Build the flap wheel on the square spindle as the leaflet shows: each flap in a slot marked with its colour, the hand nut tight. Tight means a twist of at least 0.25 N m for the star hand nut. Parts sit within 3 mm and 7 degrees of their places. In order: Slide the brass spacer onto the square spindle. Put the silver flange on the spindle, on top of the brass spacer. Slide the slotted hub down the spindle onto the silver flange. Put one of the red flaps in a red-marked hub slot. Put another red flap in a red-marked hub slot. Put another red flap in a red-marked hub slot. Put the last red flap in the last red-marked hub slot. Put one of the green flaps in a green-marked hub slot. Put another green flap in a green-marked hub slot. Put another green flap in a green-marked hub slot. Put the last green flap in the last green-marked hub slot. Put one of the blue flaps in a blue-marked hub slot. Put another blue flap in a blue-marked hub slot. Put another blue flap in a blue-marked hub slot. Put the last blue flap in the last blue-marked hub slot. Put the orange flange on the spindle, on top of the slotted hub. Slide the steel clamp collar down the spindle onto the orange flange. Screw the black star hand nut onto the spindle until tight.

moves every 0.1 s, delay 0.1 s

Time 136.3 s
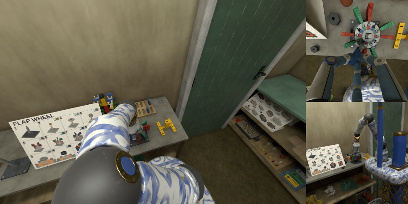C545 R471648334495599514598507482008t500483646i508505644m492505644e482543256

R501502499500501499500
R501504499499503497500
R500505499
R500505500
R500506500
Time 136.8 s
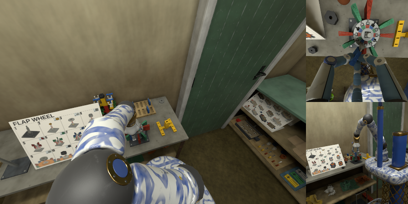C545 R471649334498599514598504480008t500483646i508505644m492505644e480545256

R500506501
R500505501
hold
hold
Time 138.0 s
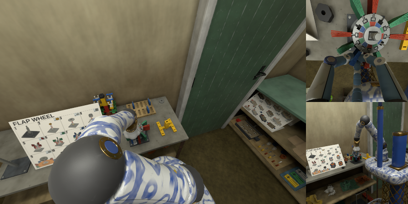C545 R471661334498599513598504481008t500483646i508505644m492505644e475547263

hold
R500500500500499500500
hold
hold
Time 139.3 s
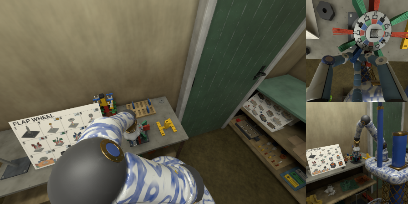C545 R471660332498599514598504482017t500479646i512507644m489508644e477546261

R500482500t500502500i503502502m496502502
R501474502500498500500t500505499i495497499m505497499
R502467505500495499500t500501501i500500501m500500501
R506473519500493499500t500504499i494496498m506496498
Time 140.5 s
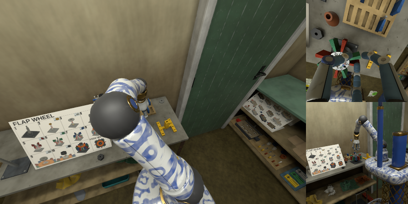C545 R483646371498599513599501510026t500479647i519511647m482510646e479547290

R518514558501489500500e501527553
R516518552502489500500
R512524543502490500500
R507529526502492500500
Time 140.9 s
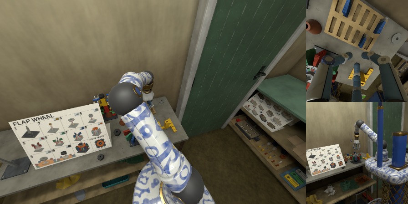C545 R490653394497599512597500526027t500479646i519511647m482510646e480558312

R502531510502493500500
R499523501
R500513499
R500506500500500500500
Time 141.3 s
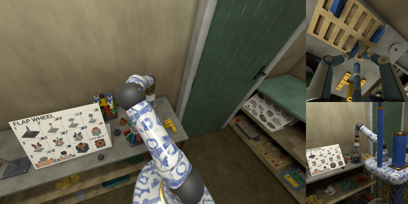C545 R492664401496599513594499535027t500479646i519511647m482510646e481565321

hold
hold
R500500499
hold
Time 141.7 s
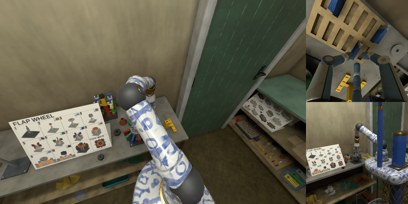C545 R492665401496599513594499535027t500479646i519511647m482510646e481566322

R500500500
R500501500
R500510499
R500519499
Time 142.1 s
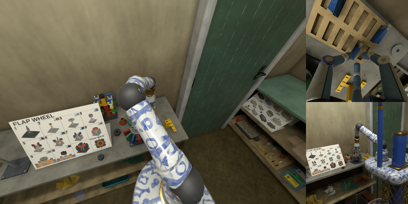C545 R492666401496599513594499535027t500479646i519511647m482510646e481566322

R500517499
R500510500t500503500i497498499m502499500
R500504500t500505500i495497500m504498500
R500502500
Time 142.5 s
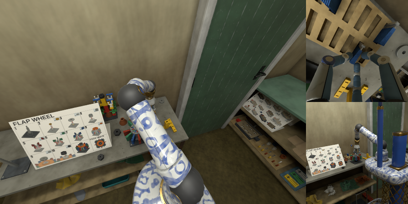C545 R492672401496599513594499535024t500480647i517510647m483510646e480568324

Rt500501500i499499500m501499500
Rt500508496i490494494m509494495
Rt500516492i480488487m519489488
Rt500521488i475486482m525486482
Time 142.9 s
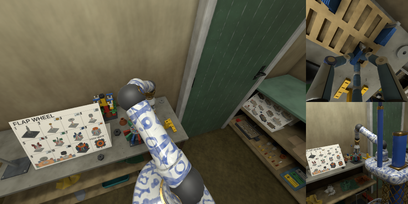C545 R492673401496599513594499535014t500484646i512508645m487508645e480569324

R500499500t500522487i478485483m521486484
R501490500i484486487m516487488
R501479499500499500500t500521488i486485488m514487489
R500467497500493500500t500520490i486485489m513486490e503486489
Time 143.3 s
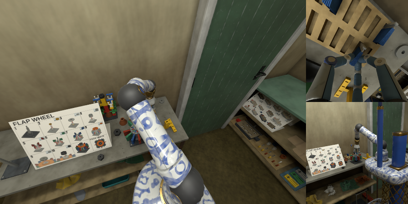C545 R492670401496599513594499535006t500485645i506507643m494507642e481568323

R500459493499487499500i487485489
R500460476498480499500t500519489i488485489m511486490
R500466458497475499500t500518490i490486491m509487492
R499472445497473500500t500516492i493487493m506488494
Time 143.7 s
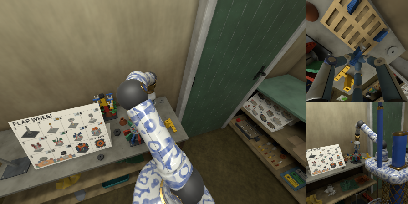C545 R492654394494599511584499555006t500485646i507507643m494507643e483559316

R499477439497473500500t500515492i495488494m504489495
R499480436497473501500t500513494i490492493m508492494
R499483436497472501500t500512494i492493494m507494495
R499486438497472501500t500511495i492494495
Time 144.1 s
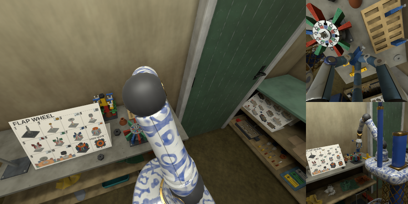C545 R491644368489599505556502583007t500484646i507506644m493506643e494542298

R499492444497473502500i494494495m505494496
R499504461497477502500t500510495
R499514480498483501500i495494496m504495497
R499515493498491500500
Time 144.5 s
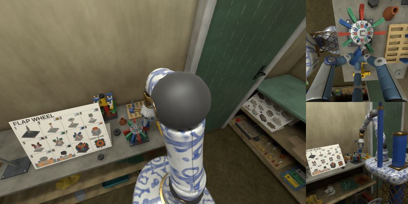C545 R490643349486599498523505597008t500484646i507507643m493507643e509533285

R500511498i494494496m505494496
R501506499e492502503
Re495501501
R500500500500499500500
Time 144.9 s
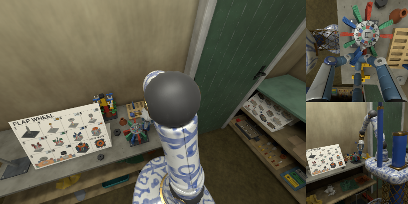C545 R490648347486599496518506598008t500484646i507507643m493507643e506534287

hold
hold
hold
R500503500499499499500
R500505500498498498500
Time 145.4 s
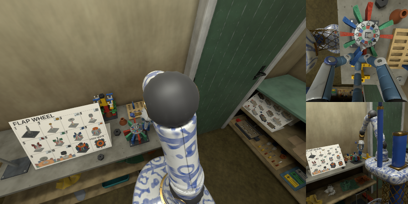C545 R490648347486599496517506598008t500484646i507507643m493507643e506534287

R499506500498498498500
R500505500
R500506500
R500506500
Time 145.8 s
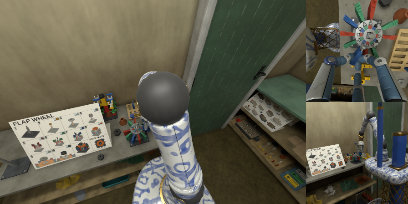C545 R490650347488599494515508598008t500484646i507507643m493507643e503536289

R500505500
R500502499
hold
hold
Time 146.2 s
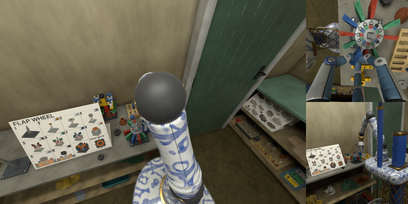C545 R490652347488599494515508598008t500484646i507507643m493507643e502536290

R500508500
R500517500
R500520500
R500519500501501500500
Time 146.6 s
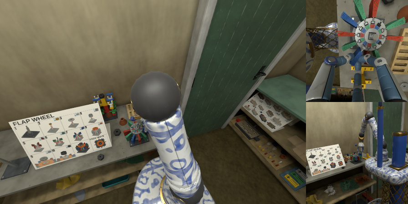C545 R490657347488599493516508598008t500484646i507507643m493507643e500538292

R500514500
R500508500500500500500
R500503500
hold
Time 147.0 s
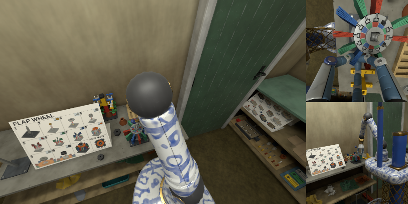C545 R490662347489599494516508598008t500484646i507507643m493507643e497540295

hold
hold
R501500500t500505498i497496498m503497498
Rt500499500i499500500m501500500
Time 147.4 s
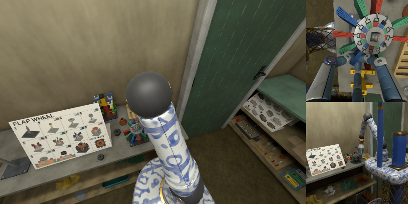C545 R490662347488599494516508598008t500484646i507507643m493507643e496540295

R502499499i501500500m499500500
R502499499t500499500i502501500m498501500
R503498499t500499500i502501500m498501500
R504496499t500498499i502501499m497501500
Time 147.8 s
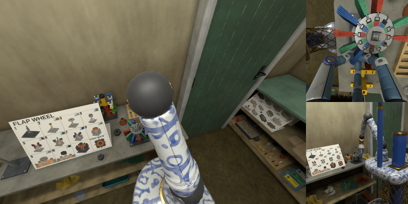C545 R491662347488599494516508598012t500482647i509508644m492508643e497540295

R503491499t500494500i507503501m492503502
R502487499t500495500i508503502m491503502
R501485500t500497500i508502502m492502502
R500484501500501500500i504500502m496500502
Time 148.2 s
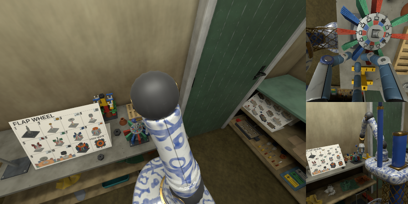C545 R492658346488599494516508598025t500477646i516511645m485511645e499538293

R498481505501505500500t500505499i497496499m503497499
R494480512501511499500t500501501i500499501m499500501
R486487528502517499500t500506498i493496497m507496497e482507503
R478496545503521499500t500500501i502501501m498501501
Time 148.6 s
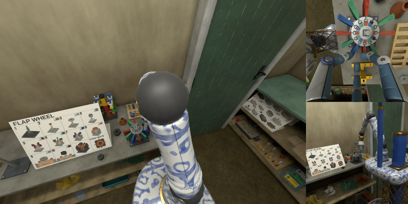C545 R490650351488599497527506596023t500479646i517509646m484510646e502536289

R473503555504523499500
R473506558504523499500
R472507559505524501500t500499500
R471508560505524502500
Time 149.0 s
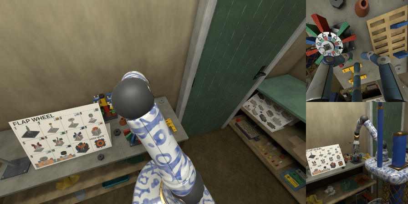C545 R480651373491599505557501582025t500479647i518510646m483510646e487545299

R472509560505524502500
R473511559505523502500
R473513557506523503500e480543530
R475515552506523504500e484543528
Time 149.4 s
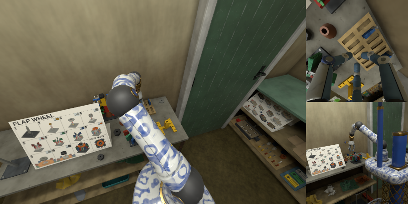C545 R468655398493599513581498558026t500479647i518510647m482510646e476561312

R483520536505519504500
R491523519504514503500
R497518508504508502500
R499511503
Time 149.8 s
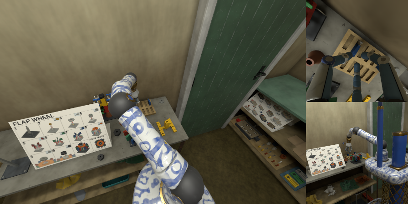C545 R462663412494598520593498536026t500479647i518510647m482510646e471576321

R500506500
R501503500500500501500
hold
hold
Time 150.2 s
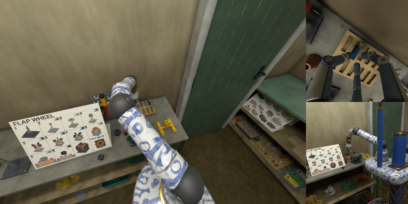C545 R462666412493597522594499535026t500479647i518510647m482510646e471577322

hold
R500511500
R500520501
R500519501
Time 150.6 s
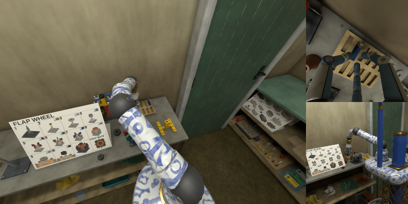C545 R462669412493597521594499535026t500479647i518510647m482510646e471578322

R500511500t500503500i498499500m502499500
R500505499t500505500i496498500m504498500
R500502500t500505500i496498500
Rt500503499i496498499m504498499
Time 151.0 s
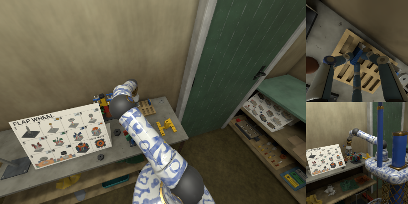C545 R462673412493597521594499535020t500482647i516509647m484509646e470581323

Rt500513493i483490490m516490490
Rt500522487i473484480m526484481
hold
R501498500t500521488i483486487m517487487
